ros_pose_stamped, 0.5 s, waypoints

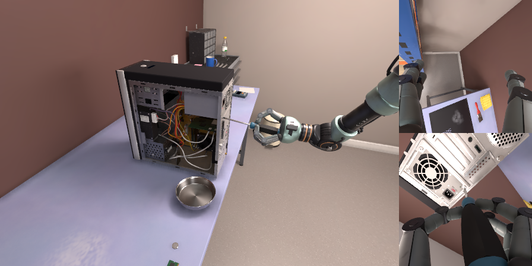R 285 -678 283, 100 3 3, 0 67 -74, 10, tips 0 -11 128, 12 21 130, -12 11 127. L 460 638 678, 48 49 -73, 88 -20 43, 126, tips 0 75 145, 12 -74 147, -12 -74 147. Camera 250 -22 631, 29 -80 -52, -94 -34 1
right_pose: {position: {x: 0.2851, y: -0.6780, z: 0.2827}, orientation: {x: -0.294, y: 0.632, z: -0.283, w: 0.659}}
right_gripper: {position: 0.0099}
right_thumb: {thumb_x: 0.0000, thumb_y: -0.0108, thumb_z: 0.1276}
right_index: {index_x: 0.0115, index_y: 0.0215, index_z: 0.1299}
right_middle: {middle_x: -0.0115, middle_y: 0.0110, middle_z: 0.1267}
left_pose: {position: {x: 0.4597, y: 0.6381, z: 0.6776}, orientation: {x: -0.684, y: -0.630, z: -0.366, w: 0.020}}
left_gripper: {position: 0.1261}
left_thumb: {thumb_x: 0.0000, thumb_y: 0.0751, thumb_z: 0.1454}
left_index: {index_x: 0.0115, index_y: -0.0741, index_z: 0.1465}
left_middle: {middle_x: -0.0115, middle_y: -0.0741, middle_z: 0.1465}

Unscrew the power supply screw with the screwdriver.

right_pose: {position: {x: 0.2884, y: -0.6796, z: 0.2827}, orientation: {x: -0.586, y: 0.380, z: -0.593, w: 0.401}}
right_gripper: {position: 0.0000}
right_thumb: {thumb_x: 0.0000, thumb_y: -0.0021, thumb_z: 0.1215}
right_index: {index_x: 0.0115, index_y: 0.0113, index_z: 0.1258}
right_middle: {middle_x: -0.0115, middle_y: 0.0076, middle_z: 0.1249}
left_pose: {position: {x: 0.4606, y: 0.6384, z: 0.6772}, orientation: {x: -0.685, y: -0.630, z: -0.365, w: 0.021}}
